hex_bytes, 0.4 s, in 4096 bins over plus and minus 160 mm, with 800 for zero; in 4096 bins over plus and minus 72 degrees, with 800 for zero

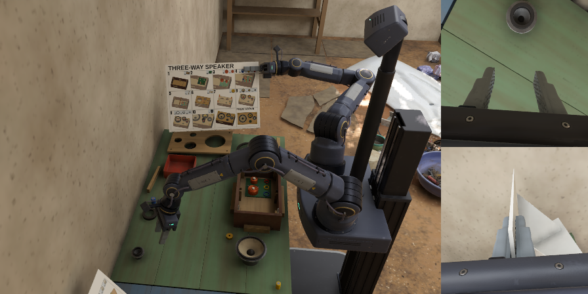R 121 842 1656, -100 0 -8, -7 50 86, 3. L -206 1120 930, -28 95 -11, -36 0 93, 48. Base. Camera 1209, 0 61 79, 100 -1 0

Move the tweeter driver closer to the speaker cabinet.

800800800800800800FFFB948738B77C18348AC912800800800
